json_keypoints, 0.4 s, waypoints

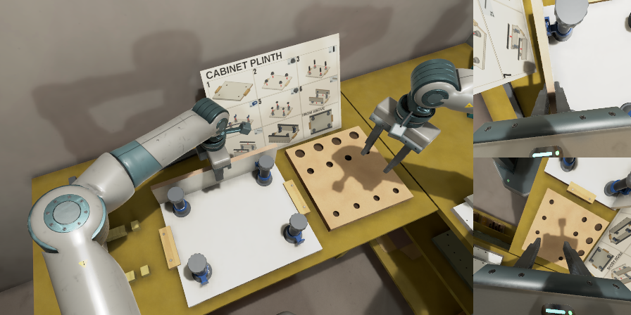R 484 -370 179, 0 0 -100, 96 29 0, 60. L 665 15 63, 0 -1 -100, -100 0 0, 14. Base. Camera 245 114 817, 50 -19 -84, -37 -93 -1
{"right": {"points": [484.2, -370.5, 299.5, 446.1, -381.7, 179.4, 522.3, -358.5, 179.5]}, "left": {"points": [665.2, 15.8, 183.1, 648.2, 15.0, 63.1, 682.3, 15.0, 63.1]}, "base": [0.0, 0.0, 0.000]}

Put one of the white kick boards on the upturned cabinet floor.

{"right": {"points": [484.7, -370.3, 299.3, 446.7, -381.6, 179.3, 522.8, -358.3, 179.4]}, "left": {"points": [664.5, 14.9, 183.1, 636.5, 15.3, 63.0, 692.6, 15.3, 63.1]}, "base": [0.1, 0.0, 0.000]}
